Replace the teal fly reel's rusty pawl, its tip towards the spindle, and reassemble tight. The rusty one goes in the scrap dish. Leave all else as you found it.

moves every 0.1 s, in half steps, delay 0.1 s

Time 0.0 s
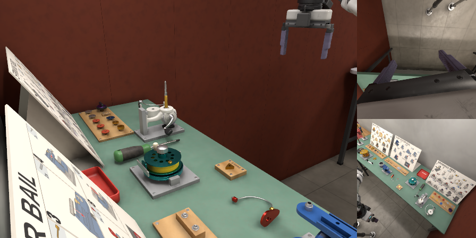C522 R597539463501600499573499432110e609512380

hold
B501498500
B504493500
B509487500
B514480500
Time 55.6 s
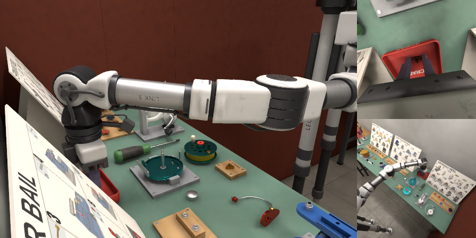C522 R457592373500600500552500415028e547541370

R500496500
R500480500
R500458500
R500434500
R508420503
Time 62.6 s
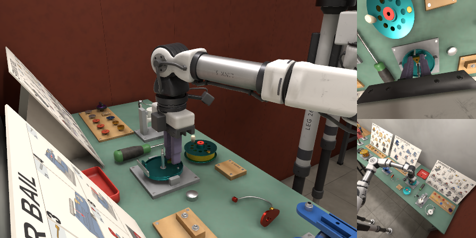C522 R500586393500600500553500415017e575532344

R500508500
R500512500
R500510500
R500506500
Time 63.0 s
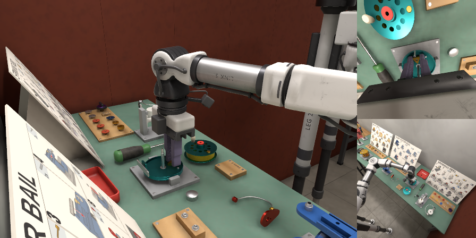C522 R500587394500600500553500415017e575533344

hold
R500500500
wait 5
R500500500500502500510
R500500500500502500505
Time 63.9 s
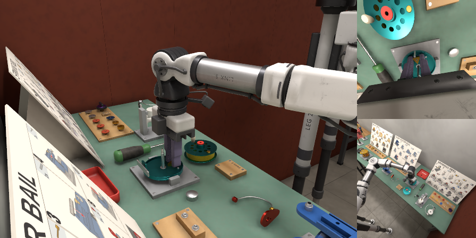C522 R500587394500600500553500415017e575533344

hold
hold
R502498496
R502490496
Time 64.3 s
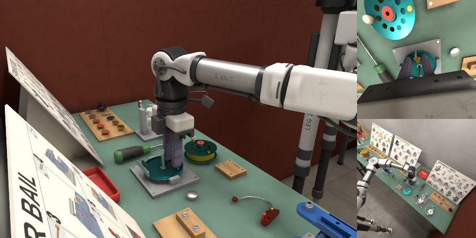C522 R500587394500600500552500415022e575533344

R500476500
R500460500
R503450506500496500512
R515442515500488500500
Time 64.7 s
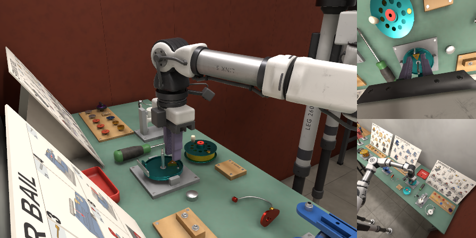C522 R500582393500600500552500415022e576530345

R528450529500480498500
R542472544500472500500
R550492552502466500500
R552498553502464500500
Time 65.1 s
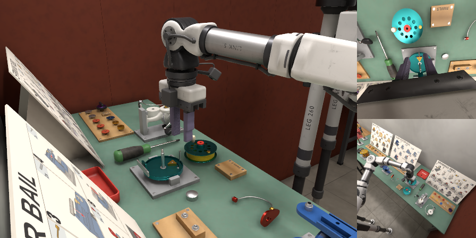C522 R507573400500600499566500425034e577524346

R546500548502464500500
R539504541500466498500
R529508533500466498500
R518510520500464500500
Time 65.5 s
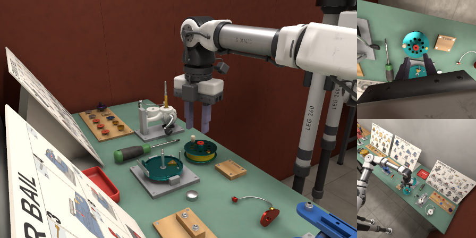C522 R516574410500600500583500444034e579520346

R509508511502470500500
R504504504
hold
R500500500500500500500
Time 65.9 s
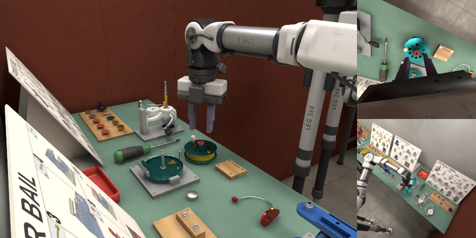C522 R518575412500600500591500458034e580519346

R500500500
hold
R500508500500500500497
R500526498
R498540498
R498546498
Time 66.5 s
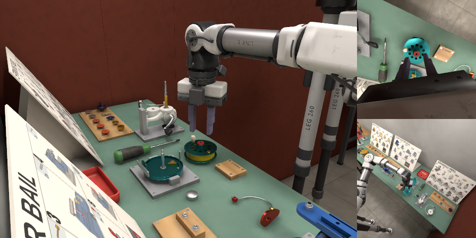C522 R518577412500600500591500458034e579520346

R500542500
R500530500
R500516502
hold
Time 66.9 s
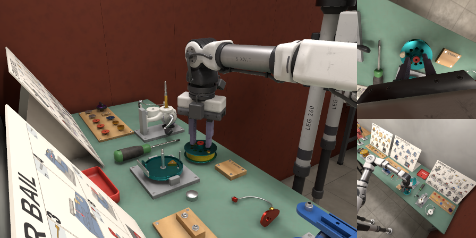C522 R517586412500600500591500458031e579523345

R500502500
R500500498500500500481
hold
hold
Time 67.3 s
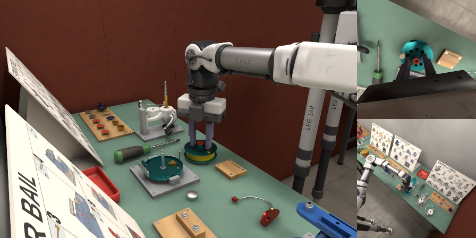C522 R517586412500600500591500458031e578524345

hold
hold
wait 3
R500488500
R500474500
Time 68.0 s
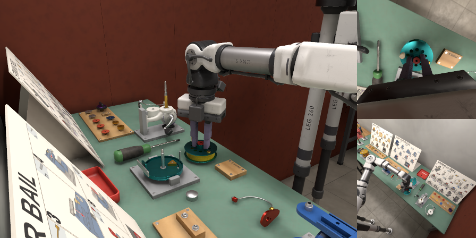C522 R518586412500600500591500458021e578524345

R500454500
R500438500
R498420500
R492412495
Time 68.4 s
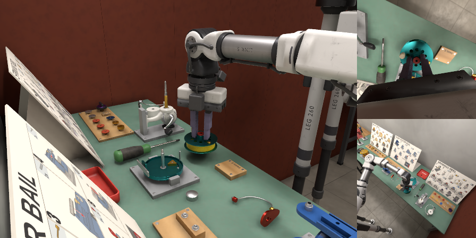C522 R517578412500600500591500458021e580520346

R474428476
R452454454
R437478440
R431492438
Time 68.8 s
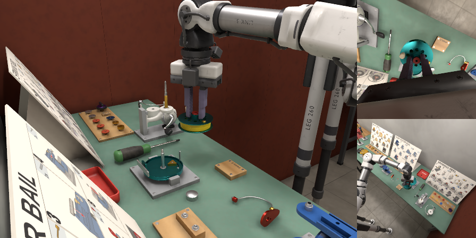C522 R512563407500600500591500458021e580515348

R435500438
R441502445
R454510456
R467518469
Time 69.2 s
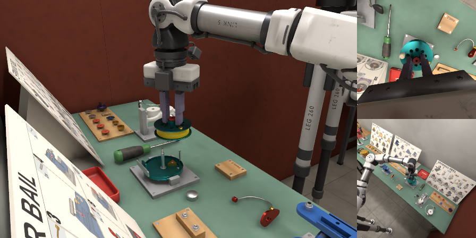C522 R498562394500600501591500458021e576518349

R481520482
R493516493
R498508500
hold
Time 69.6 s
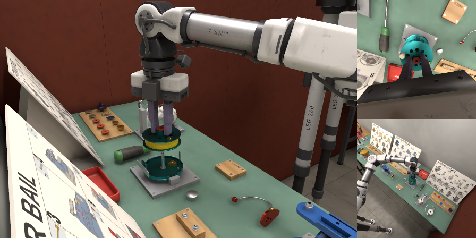C522 R494566390500600500591500458021e574520350

hold
R500500500
R500502500
R502506500
R502508498
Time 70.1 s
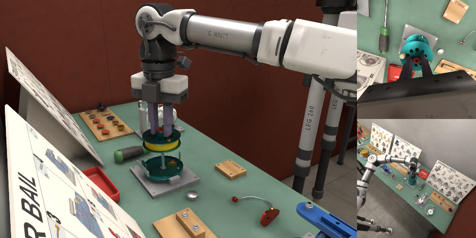C522 R494567390500600500591500458021e573520349

R500510498
R500512500
R500512500
R500510500
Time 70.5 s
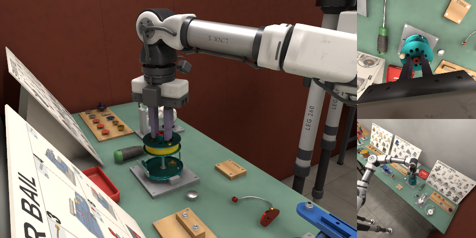C522 R494569390500600500591500458021e574521349

R500510500
R500510500
R500510500
R500508500
